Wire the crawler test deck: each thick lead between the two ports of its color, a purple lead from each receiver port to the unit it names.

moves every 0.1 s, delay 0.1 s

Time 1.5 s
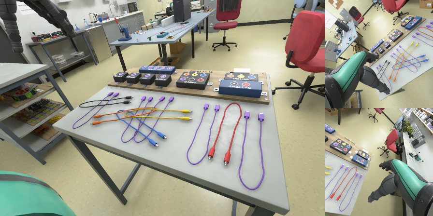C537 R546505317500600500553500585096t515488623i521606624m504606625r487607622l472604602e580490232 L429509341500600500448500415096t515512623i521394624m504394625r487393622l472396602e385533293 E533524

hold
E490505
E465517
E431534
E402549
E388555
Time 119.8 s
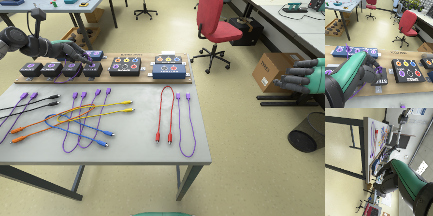C551 R580569334478557579404500473012t515527624i515566625m507543574r490540566l479539560e624541222 L421585382569572510524489404001t512465624i516442626m507455562r490457556l478459551e385555270 E500540

L500498500499505499500
hold
L500502500500502500500
L500503500
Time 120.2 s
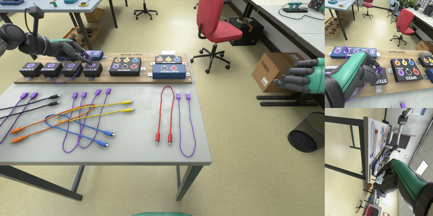C551 R580569334478557579404500473012t515527624i515566625m507543574r490540566l479539560e624541222 L421584382570571506520488403001t512465624i516442626m507455562r490457556l478459551e386554271 E500540

L500505500
L500506499
L500506499
L500507500
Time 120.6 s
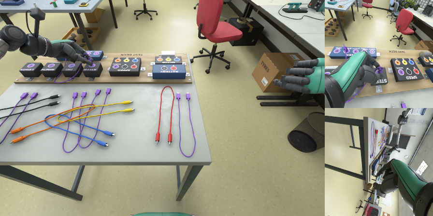C551 R580569334478557579404500473012t515527624i515566625m507543574r490540566l479539560e624541222 L421585382570571506519489403001t512465624i516442626m507455562r490457556l478459551e387555272 E500540

L500508500499499500500
L500508499499493500500
L499507498499489500500
L499507499499498501500
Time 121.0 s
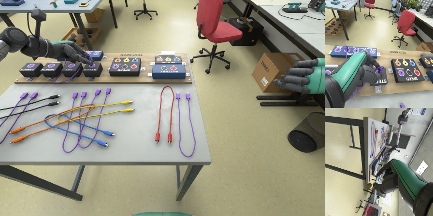C551 R580569334478557579404500473012t515527624i515566625m507543574r490540566l479539560e624541222 L421586383570571510525489404001t513465624i516442626m507455562r490457556l478459551e386555271 E500540

L499507501499510501500
L500507502499516500500
L500507501499513500500
L500506499499503500500
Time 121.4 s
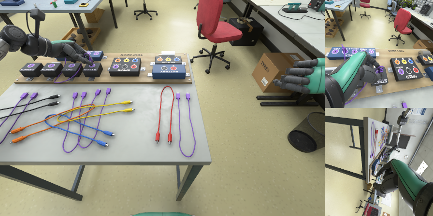C551 R580569334478557579404500473012t515527624i515566625m507543574r490540566l479539560e624541222 L421586383571571502514489402001t514465625i516442626m507455562r490457556l478459551e388555273 E500540

L499506498499493501500
L499506498499492501500t499481493l500499500
hold
L500506499499499500500
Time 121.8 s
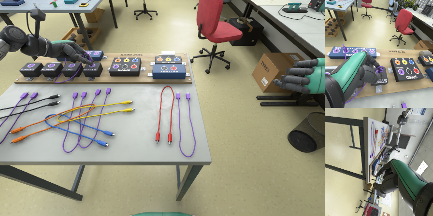C551 R580569334478557579404500473012t515527624i515566625m507543574r490540566l479539560e624541222 L421586383570571505519489402001t513465624i516442626m507455562r490457556l478458551e387555272 E500540

hold
hold
L499506500498500506500t501477491i504522491
L500506500497500512500t501476490i504523490
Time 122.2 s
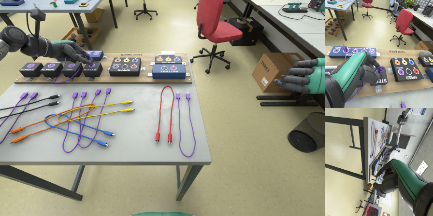C551 R580569334478557579404500473012t515527624i515566625m507543574r490540566l479539560e624541222 L421586383570571506519489403001t513465624i516442626m507455562r490457556l478458551e387555272 E500540

L501506500497500516500
L501506500497500516500
L500506501496500516500e502489507
L500506501496500515500
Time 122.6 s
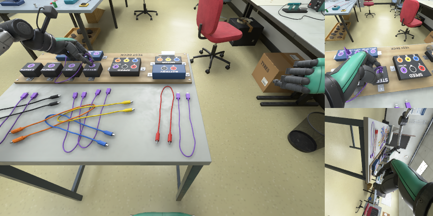C551 R580569334478557579404500473012t515527624i515566625m507543574r490540566l479539560e624541222 L421586383555583503521489403000t512464624i519443626m507455562r490457556l478458551e387553274 E500540

L498507501497499510500
hold
Lt503476491
hold
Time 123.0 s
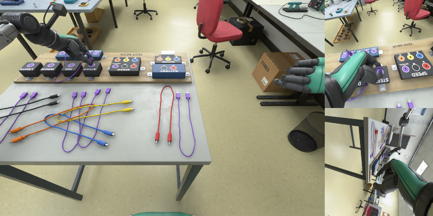C551 R580569334478557579404500473012t515527624i515566625m507543574r490540566l479539560e624541222 L421586383546589501523489403000t512464624i520443626m507455562r490457556l478458551e388549276 E500540

hold
L497507500499497501500t504478491i500520491
L496507500499494501500t504479492i500519492
L496507500500493501500
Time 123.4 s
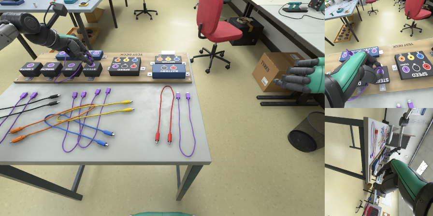C551 R580569334478557579404500473012t515527624i515566625m507543574r490540566l479539560e624541222 L421586382546589502525489404000t512465624i520443626m507455562r490457556l478458551e388549276 E500540

L495506500500493501500t504480493i499518493
L496506500499495501500i499517493
hold
hold
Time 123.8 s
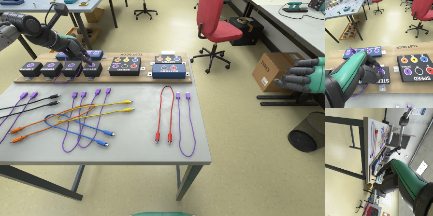C551 R580568334478557579404500473012t515527624i515566625m507543574r490540566l479539560e624541222 L420585383545589506532489406001t514465624i517442626m507455562r490457556l478458551e387549274 E500540

L498506499
hold
L498506500499503500500
L498506500499508500500
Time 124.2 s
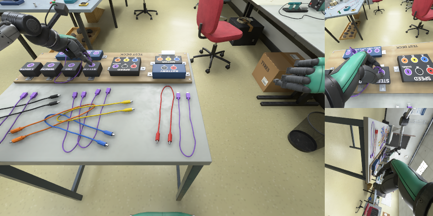C551 R580568334478557579404500473012t515527624i515566625m507543574r490540566l479539560e624541222 L420585383545589505532489406001t515465624i517442626m507455562r490457556l478458551e387549274 E500540

L499507500499510500500
L499508500
L498509499
hold
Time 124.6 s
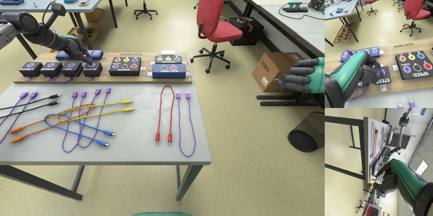C551 R580568334478557579404500473012t515527624i515566625m507543574r490540566l479539560e624541222 L420586383546589501523489403001t515465624i517442626m507455562r490457556l478458551e388549276 E500540

L498508499499500501500
hold
Lt500480492i502519492
L498508499500500501500
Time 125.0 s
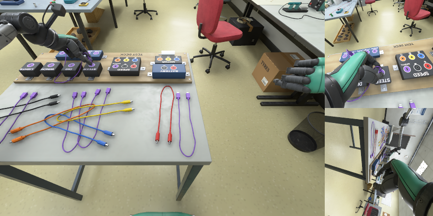C551 R580569334478557579404500473012t515527624i515566625m507543574r490540566l479539560e624541222 L420586383546589501523490403001t515465624i517442626m507455562r490457556l478458551e388549276 E500540

L498508498506502501500
L498508496512504501500
L498508494516505501500
L498508495516505501500
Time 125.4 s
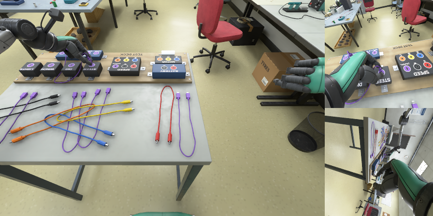C551 R580569334478557579404500473012t515527624i515566625m507543574r490540566l479539560e624541222 L420586382545589508520498402001t515464624i518442626m507455562r490457556l478458551e385551272 E500540

L498508497510503501500t502481494i501521492
hold
hold
L499508499
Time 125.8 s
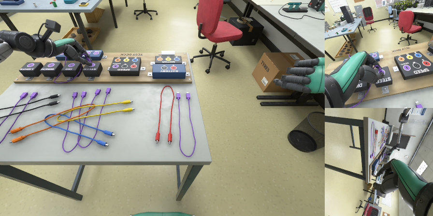C551 R580568334478557579404500473012t515527624i515566625m507543574r490540566l479539560e624541222 L420586382545587519516514402001t517464624i515441626m507455562r490457556l478458551e382552267 E500540

hold
hold
L499508501495502500500
L499508502491503500500
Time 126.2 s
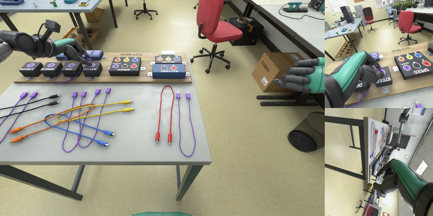C551 R580568334478557579404500473012t515527624i515566625m507543574r490540566l479539560e624541222 L420586381545587519516513402001t517464624i515441626m507455562r490457556l478458551e382552266 E500540

L500508503489504500500
L500508502489503501500
L500508501492502501500
hold
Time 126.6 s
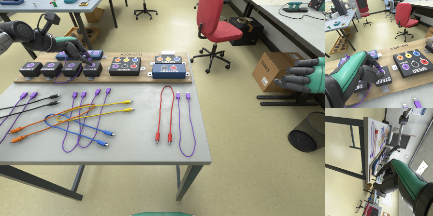C551 R580569334478557579404500473012t515527624i515566625m507543574r490540566l479539560e624541222 L420586382546588506511501401001t517464624i516441626m507455562r490457556l478458551e385552271 E500540

hold
L499506499t500486495i503517494
L500503499t500495499i501506499
L500502500t500501500i500499500
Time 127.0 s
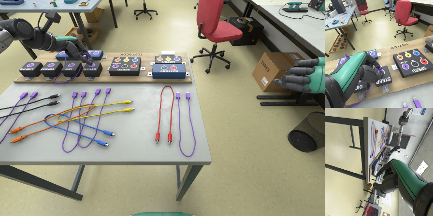C551 R580568334478557579404500473012t515527624i515566625m507543574r490540566l479539560e624541222 L420586382546589505511500401001t517464624i516441626m507455562r490457556l478458551e386551273 E500540

L500500500t500501500
Lt500502500i500499500
L500499500500500501500t500502500i500498500
L502496500499501509500t499505500i499495499m500500502r500501501l500501501
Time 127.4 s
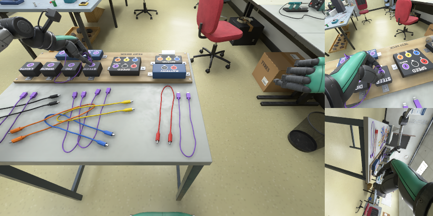C551 R580568334478557579404500473012t515527624i515566625m507543574r490540566l479539560e624541221 L420586382546589504511499401004t517466625i516438627m507455562r490457556l478458551e386551273 E500540

L504492501498501517500i499497499r500501502l500500503
L506489501498500523500t499503500m500500505r500502506l500501504e507483512
L506490501498499524500t499500500i500501500m500501508r500501504l501502506
L505490501498500524500r500502506l501502503
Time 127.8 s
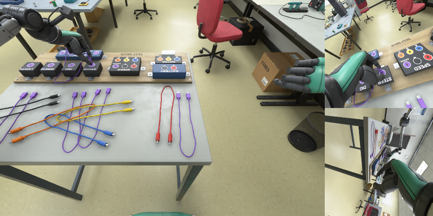C551 R580568334478557579404500473012t515527624i515566625m507543574r490540566l479539560e624541222 L421584382528596502510499401010t516470625i515435626m507455565r490458558l478458554e388548276 E500540

L505492500498500522500t499500500m499499504r500501505l500500502
L503494500499500514500m499500502l500500502
L501497500499500506500m500500502
Lm500501503r500500501
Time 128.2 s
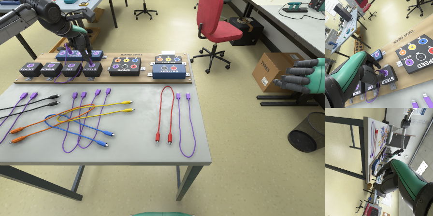C551 R580569334478557579404500473012t515527624i515566625m507543574r490540566l479539560e624541222 L422581382500600499511499401009t515470625i515436626m506456572r490460565l478460558e392543280 E500540

L500500500m500500502
Lm500500501l501501501
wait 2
L500501500
hold
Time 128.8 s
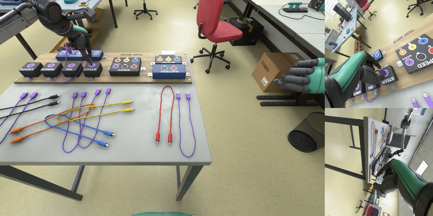C551 R580569334478557579404500473012t515527624i515566625m507543574r490540566l479539560e624541222 L422581383500600499511499401009t515470625i515436626m506456574r490460566l479461560e392543281 E500540

hold
hold
Lt500496500i501504500
L500500499t500494500i501507500
L501500499t500494500
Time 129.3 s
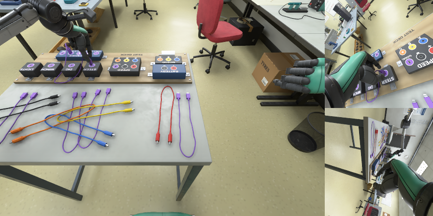C551 R580569334478557579404500473012t515527624i515566625m507543574r490540566l479539560e624541222 L422581383500600499511499401008t515470625i515437626m506456574r490460566l479461560e392543281 E500540

Lt500494500i501507500
Lt500494500i501507500
Lt500494500i500504500
Lt500495498i501507498
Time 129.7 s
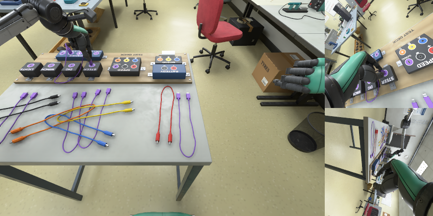C551 R580569334478557579404500473012t515527624i515566625m507543574r490540566l479539560e624541222 L422581382500600499511499401000t515463625i516444627m506456574r490460566l479461560e392543281 E500540

Lt501489495i502514494m500500497r500500498l500499498
Lt501486495i503516494r500500497l501500497
Lt501488496i502513496m500500497l501500497
Lm500500497r500500497l501500497
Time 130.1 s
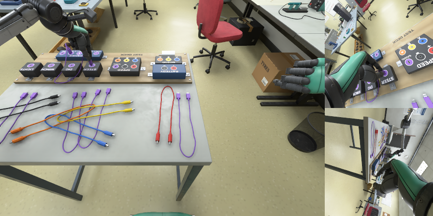C551 R580569334478557579404500473012t515527624i515566625m507543574r490540566l479539560e624541222 L422581382500600499511499401000t515462625i517447626m506456573r490460565l479461558e392543281 E500540

Lt501487496i501513495m500500497r500500497
Lt501488497i501511496m500500497r500500497l500500498
L499504500m500500497r500500497l500500498
L499507499t502488496i502513495m500500497l500500498
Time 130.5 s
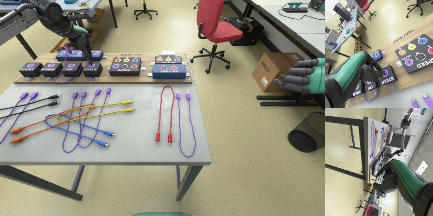C551 R580569334478557579404500473012t515527624i515566625m507543574r490540566l479539560e624541222 L422581383500600499511499401000t514460624i517448626m506456569r490460561l479461555e392543281 E500540

L499508499t501494498i501508498m500500497r500499498l500499498
Lm500500499l500499500
Lm500500501r499498500
Lt501494498i501506498m500500503r499499502l500500502
